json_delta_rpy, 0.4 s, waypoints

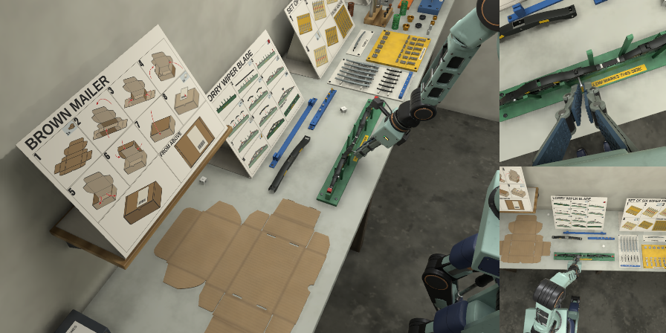R 457 -152 906, 50 -4 -86, -9 -100 -1, 7. Base. Camera 257 858 1926, 35 -58 -73, -89 -45 -7

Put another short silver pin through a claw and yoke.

{"arm": {"position": {"x": 3.6, "y": 0.0, "z": -0.4}, "rotation": {"roll": -0.6, "pitch": 0.2, "yaw": 0.6}, "grip": 0.00}, "base": {"forward": 0.6, "left": -0.2, "turn_left": 0.0}}
